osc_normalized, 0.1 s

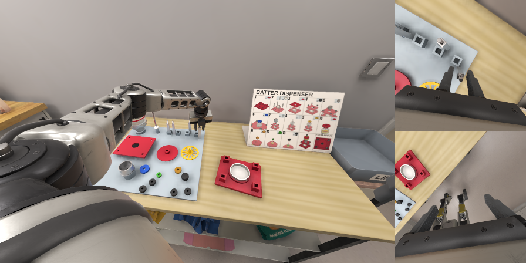R 365 -172 330, 0 0 -100, 0 -100 0, 110. L 569 410 80, 17 19 -97, 74 -67 0, 31. Base. Head 39 39. Camera 107 54 533, 60 49 -63, 63 -78 0

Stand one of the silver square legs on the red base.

[0.000, 0.000, 0.000, 0.000, 0.000, 0.000, -1.00, 0.001, 0.000, -0.009, 0.000, 0.000, 0.000, 0.43, 0.000, 0.000, 0.000, 0.000, 0.000]
